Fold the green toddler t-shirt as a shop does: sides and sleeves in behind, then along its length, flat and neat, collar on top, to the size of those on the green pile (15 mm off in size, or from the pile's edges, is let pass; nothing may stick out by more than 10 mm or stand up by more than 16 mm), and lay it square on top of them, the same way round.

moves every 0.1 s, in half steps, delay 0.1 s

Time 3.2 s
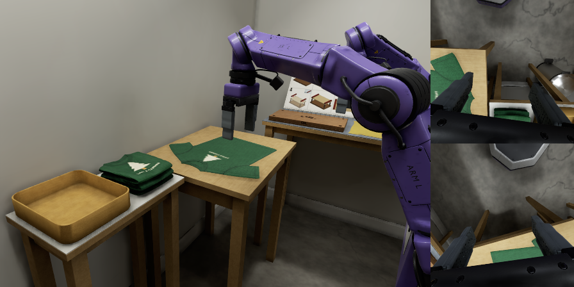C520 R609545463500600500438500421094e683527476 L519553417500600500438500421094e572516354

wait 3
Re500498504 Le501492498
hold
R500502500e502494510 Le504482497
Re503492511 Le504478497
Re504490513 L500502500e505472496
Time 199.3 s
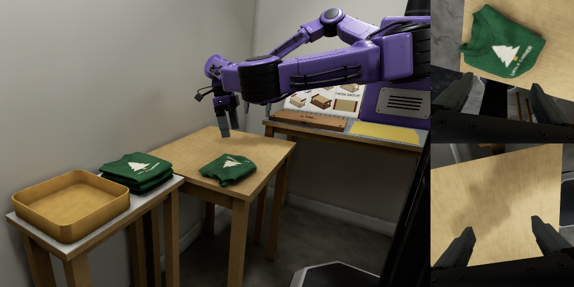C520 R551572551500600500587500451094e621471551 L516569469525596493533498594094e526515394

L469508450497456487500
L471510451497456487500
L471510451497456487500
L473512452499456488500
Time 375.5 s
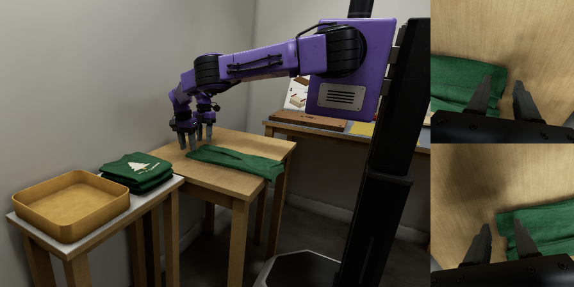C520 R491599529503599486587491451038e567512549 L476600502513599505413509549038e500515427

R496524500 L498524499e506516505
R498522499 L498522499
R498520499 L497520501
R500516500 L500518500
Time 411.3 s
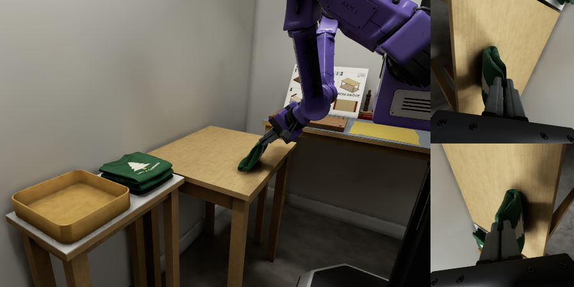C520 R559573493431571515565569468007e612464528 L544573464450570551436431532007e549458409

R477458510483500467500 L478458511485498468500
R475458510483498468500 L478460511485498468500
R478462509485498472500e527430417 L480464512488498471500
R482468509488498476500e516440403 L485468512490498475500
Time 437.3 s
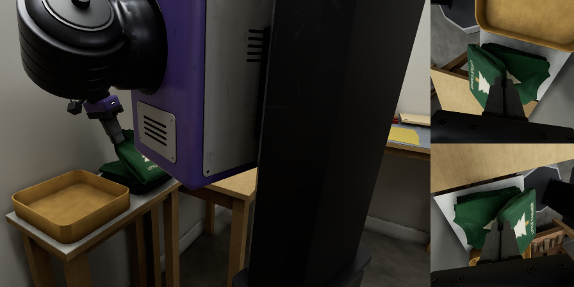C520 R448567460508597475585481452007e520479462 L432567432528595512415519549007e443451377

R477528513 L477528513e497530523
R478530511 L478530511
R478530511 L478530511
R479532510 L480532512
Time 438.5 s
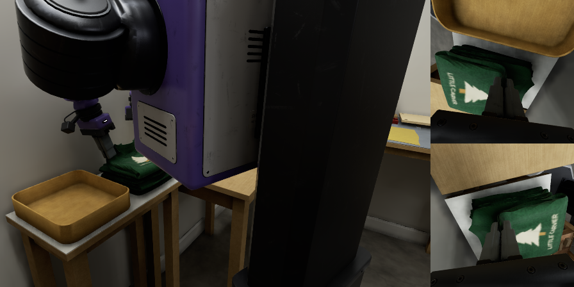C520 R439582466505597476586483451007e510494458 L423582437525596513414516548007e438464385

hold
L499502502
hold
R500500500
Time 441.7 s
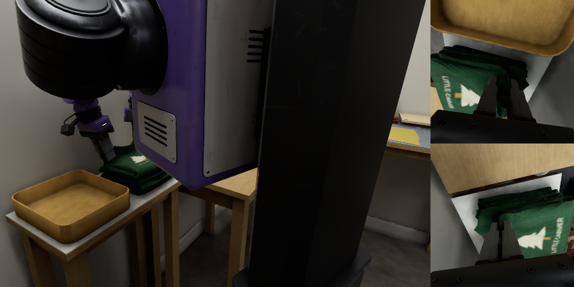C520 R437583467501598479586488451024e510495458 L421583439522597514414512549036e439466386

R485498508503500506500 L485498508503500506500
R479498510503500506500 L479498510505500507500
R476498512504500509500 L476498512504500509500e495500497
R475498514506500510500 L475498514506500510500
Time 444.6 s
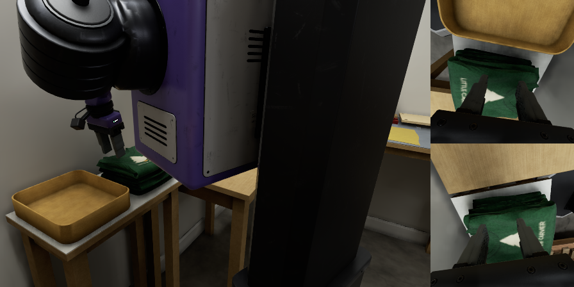C520 R446578464491599486587501451048e522481464 L429577433510598519413499549048e447455381

R554506469 L556506470e506484488
R553510471503500499500 L553510471e506488492
R544516476 L544514476
R534518482501500498500 L532518481
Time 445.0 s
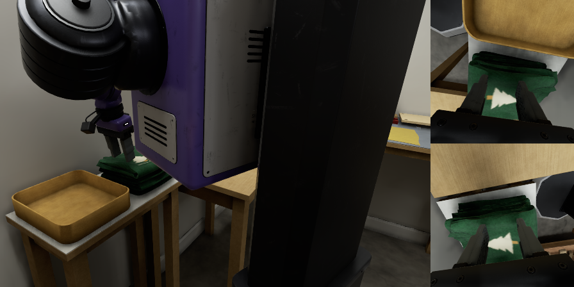C520 R454579459492599487587500451048e526476465 L437578428510598519413499549048e448452379

R522522489501500498500 L520522488
R513524493 L513524493
R506524497 L506524497
R503520499 L503522499
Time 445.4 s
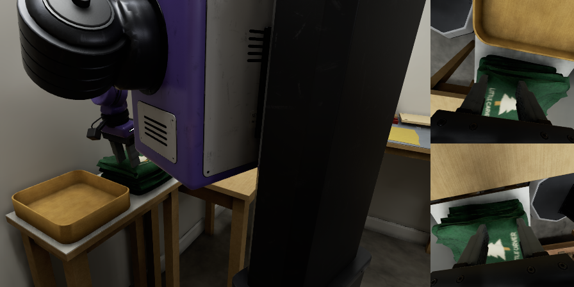C520 R458582457493599488587500451048e527475465 L441582426510598518413500549048e447453380

R502518501 L500518500
R500516500 L500516500
R500516500 L500514500
R500514500 L500514500
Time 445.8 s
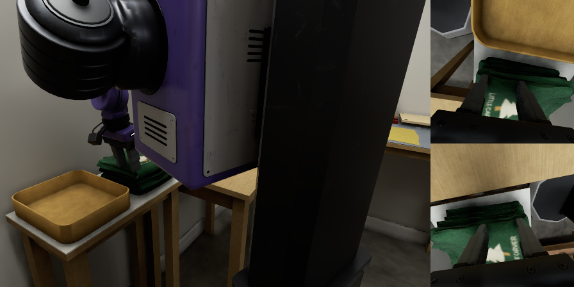C520 R458585457493599488587500451048e526476465 L441585426510598518413500549048e446455381

R500514500 L500514500
R500512500 L500512500
hold
hold
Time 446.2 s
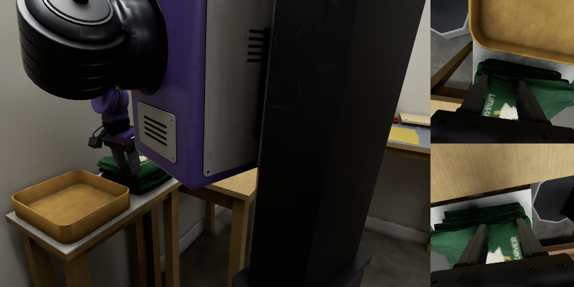C520 R458587457493599488587500451048e526478465 L441587426510598518413500549048e445457382

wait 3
R500504500 L500504500
R500506500 L500506500
hold
hold
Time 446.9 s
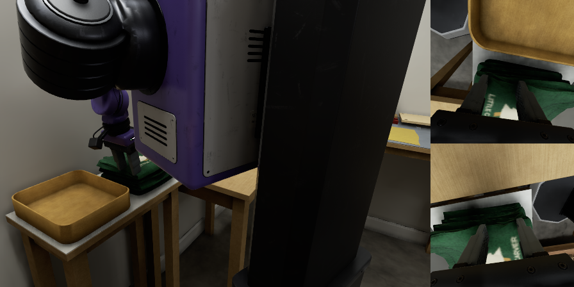C520 R458588457493599488587500451048e525478465 L441587426510598518413500549048e445457383

L500502500
L500500500
R500496500 L500496500
R500490500 L500490500
R500480500 L500480500
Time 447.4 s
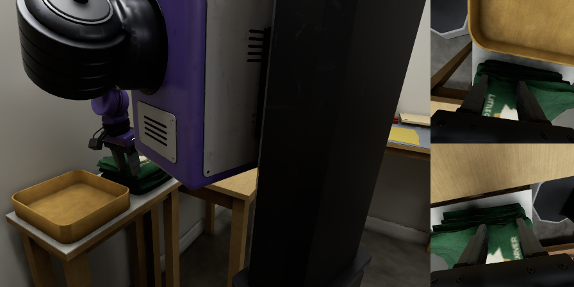C520 R458588457493599488587500451048e525478465 L441587426510598519413500549048e445457383

R500472500 L501472498
R500464500 L501464498
R500460500 L500460500e516472481
R501460498 L500460500e513472480
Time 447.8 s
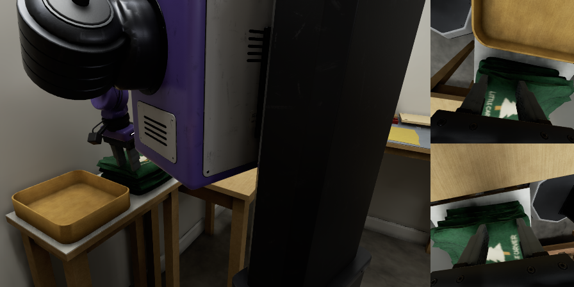C520 R458583457493599488587500451048e526476465 L441583426510598518413500549048e447455381

R500462500 L500462500e508476480
R500472500 L500472500e506482485
hold
L500494500
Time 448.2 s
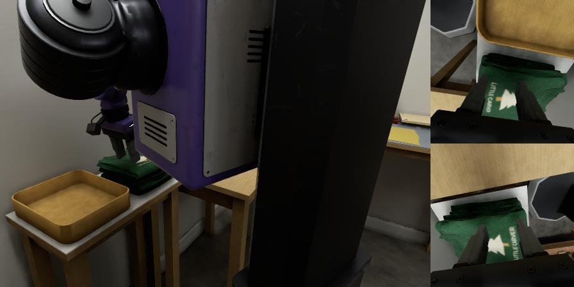C520 R458578457493599488587500451048e528473465 L441578426510598518413500549048e448450378

hold
hold
R492500503 L494500503
R486502506 L485502508
R477506510 L477506513
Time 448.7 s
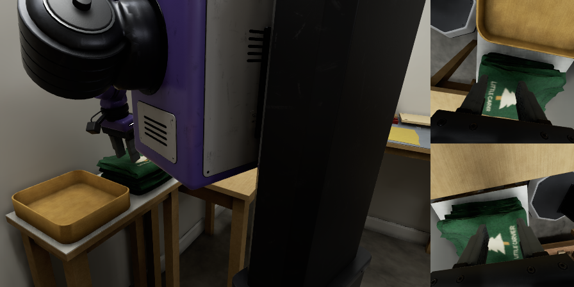C520 R458577457493599488587500451048e529472465 L440577426510598518413500549048e448450378

R472510515 L472510515
R474516516 L472516515
R478520511 L478520511
R485524508 L485524508
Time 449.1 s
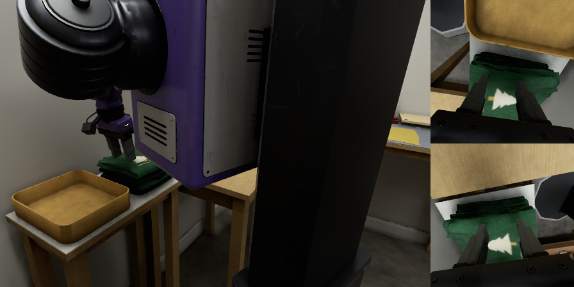C520 R454579460493599488587500451048e526475464 L436579429510598518413500549048e447452379

R491526504 L491526504e496522516
R496526503 L496526503e499520515
R499526502 L497526501e497518514
R500524500 L500524500e494518512
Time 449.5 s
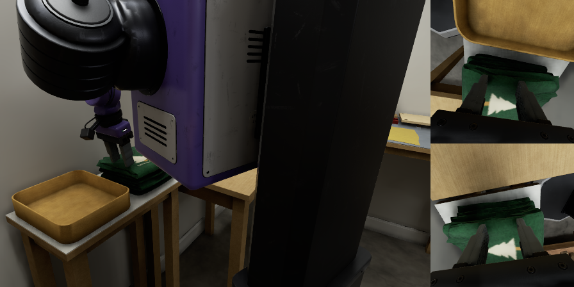C520 R452583460493599488587500451048e524478464 L435583430510598518413500549048e445456381

R500522500 L500522500e491516509
R500520500 L500520500
R500518500 L500516500
L500510500
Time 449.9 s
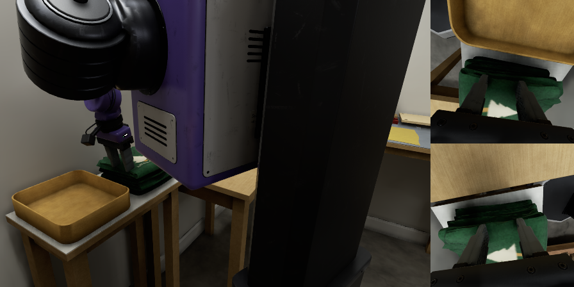C520 R452587460493599488587500451048e522481465 L435587430510598518413500549048e444458383

hold
hold
hold
R500496500 L500496500
R500490500 L500490500
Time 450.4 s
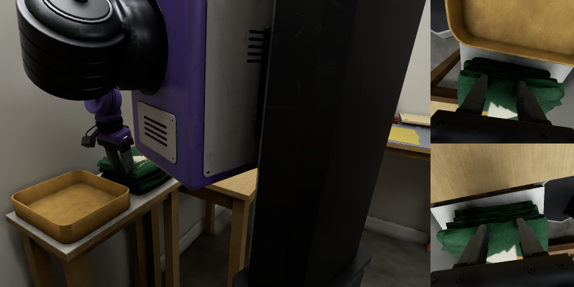C520 R452588460493599488587500451048e522481465 L435587430510598518413500549048e444459383

R500480500e510490503 L500480500
R500472500e512488504 L501472498
R500464500 L500464500
R501460498 L500460500
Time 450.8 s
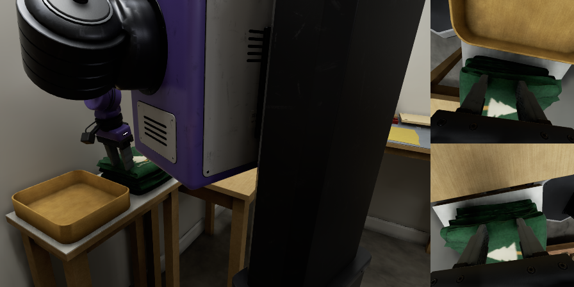C520 R452585460493599488587500451048e523480465 L435584430510598519413499549048e445457383

R501458498 L500460500e515474483
R500460500 L500462500e510476480
R500472500 L500472500e506482485
Le502490492
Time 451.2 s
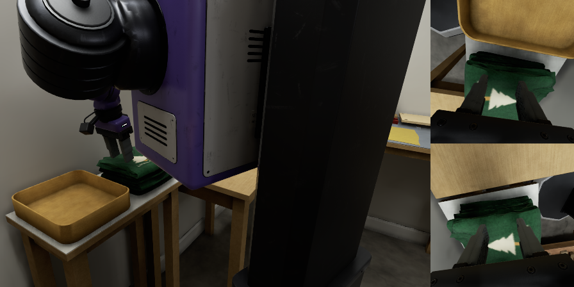C520 R452578460493599488587500451048e525477465 L435578430510598519413499549048e447453380

hold
hold
hold
R496500500499500497500 L497500501498500499500
R492500503 L494500503497500496500
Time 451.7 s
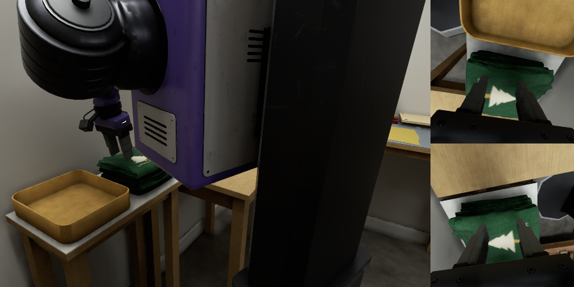C520 R452577460493599488587500451048e526476465 L435577430510598518413500549048e447452379

R484502505497500494500 L486500509497500494500
R479502510496500491500 L479502514496500491500
R472502510494500490500 L476504517494500490500
R469504513494500490500 L472504519495500488500
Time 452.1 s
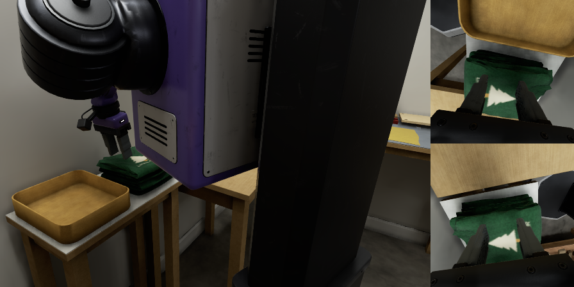C520 R450577461496599487587497451048e523478464 L433577431513598517413503549048e446453380

R466504514492500489500 L469506520493500487500
R463508515493500487500 L467506521493500487500
R462510517493500487500 L466508523493500487500
R463512515495500488500 L467510521495500488500e481538519
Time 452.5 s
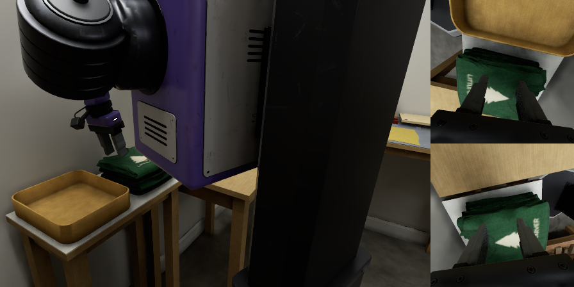C520 R445578463502598483586490451048e517484462 L429578434519597513413510549048e443458382

R471514512496500491500 L473514518496500491500
R481516506 L483518511
R489518503 L492520507
R495520502 L495522504
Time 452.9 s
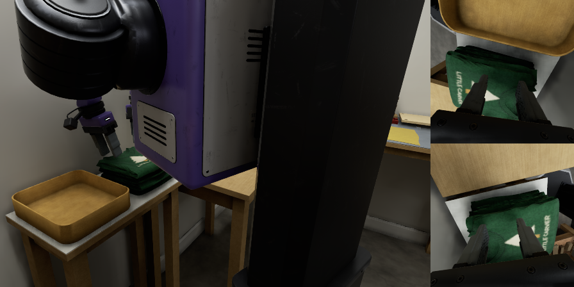C520 R440580466508598480586483451048e510491458 L424580437524596510414517549048e440463385

R497520501 L497522501
R499520502 L497520501500500500500
R499516502500500500500 L500518500
R500514500 L500514500
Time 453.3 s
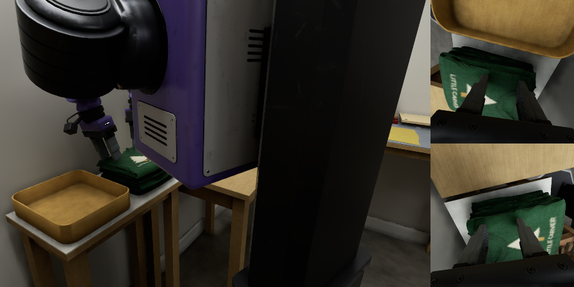C520 R440583466508598480586483451048e509494457 L424583437525596510414517549048e439466386

R500512500 L500512500
R500510500 L500508500
L500506500
hold
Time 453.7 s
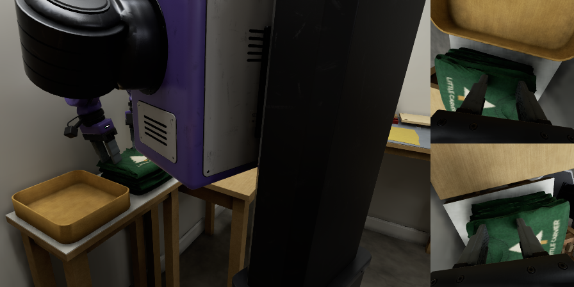C520 R440586466508598480586483451048e508496457 L424586437525596510414517549048e438468387

R497500501 L499502502
R497500501 L497500501
R495500502 L496500503
L495500502
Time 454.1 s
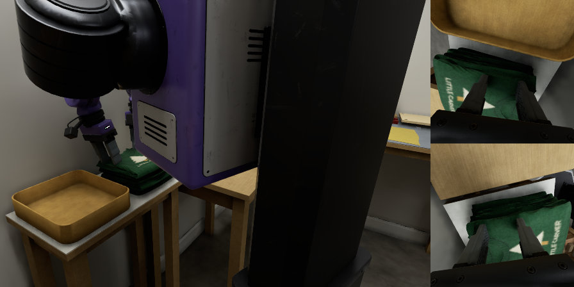C520 R440586466508598480586483451048e508496457 L423586438525596510414517549048e438468387

R495500502 L495500502
R495500502 L495500502
L496500503
R496500503 L496500503
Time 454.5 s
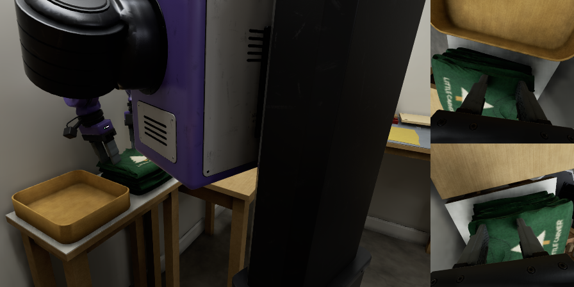C520 R439586466508598480586483451048e508497456 L423586438525596510414517549048e438468387

hold
hold
hold
hold
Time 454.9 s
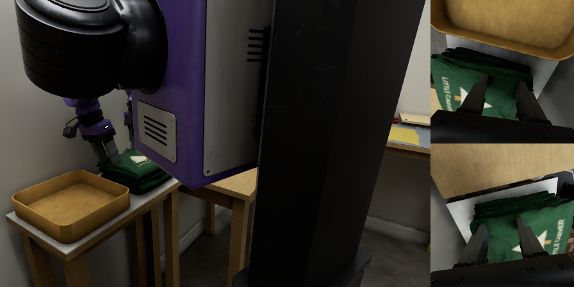C520 R438586467508598480586483451048e507498456 L422586438525596510414517549048e438469387

R500502500 L500502500
R500504500 L500504500
R500506500
R499504502 L497502501
R496502503 L496502503
R495500502 L495500502
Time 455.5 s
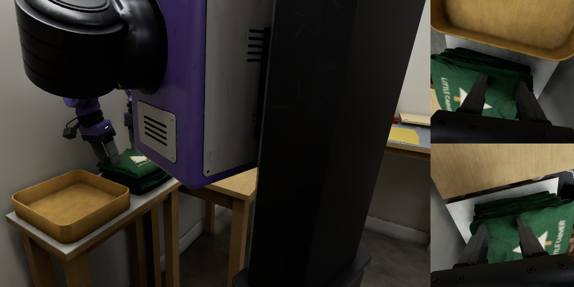C520 R438587467508598480586483451048e507498456 L422587438525596510414517549048e438469387

R495500502 L495500502
R495500502 L495500502
hold
hold
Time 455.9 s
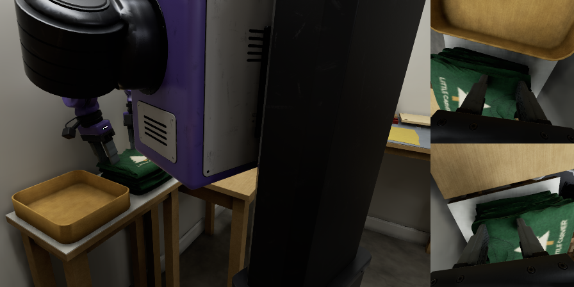C520 R437587467508598480586483451048e506499455 L421587439525596510414517549048e438470387

hold
hold
R503496499 L503496499
R504492497 L504492497
R509490496 L509492496
